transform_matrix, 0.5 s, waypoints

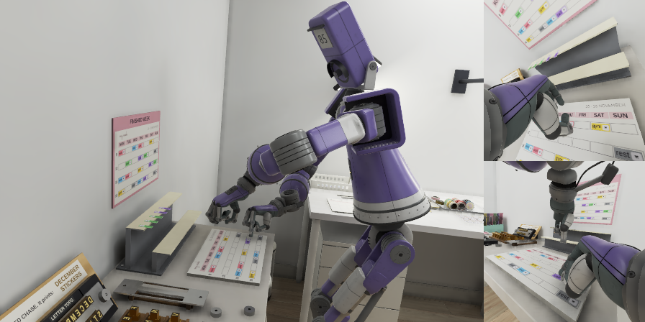R 361 156 32, 21 66 -72, 83 27 49, 0, tips 21 44 80, 18 47 124, 6 43 74, -10 40 66. L 452 224 76, 4 5 -100, -84 -53 -6, 10, tips 17 -29 107, 18 -65 107, 7 -44 74, -10 -40 66. Base. Camera 246 1287 519, 14 -97 -21, -98 -16 8
right matrix: -0.520 0.829 0.207 0.361 0.696 0.271 0.664 0.156 0.495 0.490 -0.718 0.032; gripper: 0.000; thumb: 0.021 0.044 0.080; index: 0.018 0.047 0.124; middle: 0.006 0.043 0.074; ring: -0.010 0.040 0.066
left matrix: 0.534 -0.844 0.036 0.452 -0.845 -0.533 0.049 0.224 -0.022 -0.056 -0.998 0.076; gripper: 0.010; thumb: 0.017 -0.029 0.107; index: 0.018 -0.065 0.107; middle: 0.007 -0.044 0.074; ring: -0.010 -0.040 0.066
base: 0.000 0.000 0.000

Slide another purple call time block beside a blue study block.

right matrix: -0.524 0.826 0.209 0.343 0.697 0.274 0.663 0.167 0.490 0.493 -0.719 0.037
left matrix: 0.959 -0.284 0.004 0.557 -0.284 -0.957 0.061 0.255 -0.014 -0.059 -0.998 0.133; thumb: 0.017 -0.029 0.106; index: 0.017 -0.064 0.107
